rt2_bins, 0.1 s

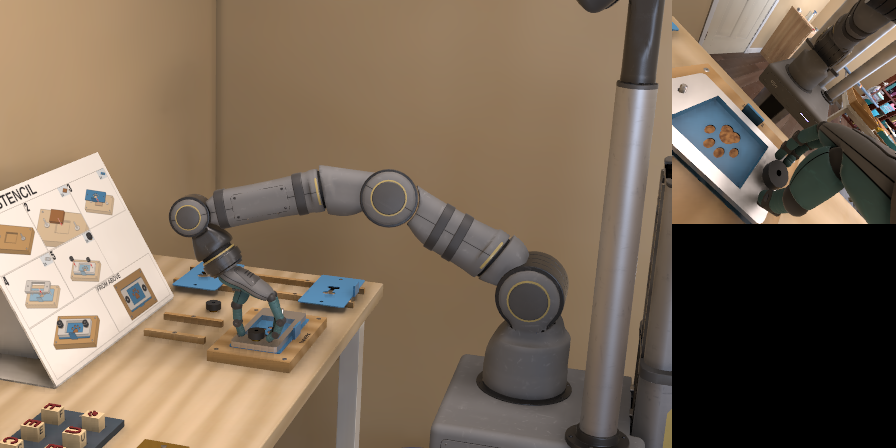R 487 66 896, 0 -1 -100, -100 0 0, 37, tips 13 14 105, 20 64 105, 6 64 105. Base. Camera -50 1587 1549, 25 -93 -28, -96 -27 4

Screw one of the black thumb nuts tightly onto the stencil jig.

0 128 128 128 128 128 128 161 128 131 128 128 125 128 128 125 128 128 128 128
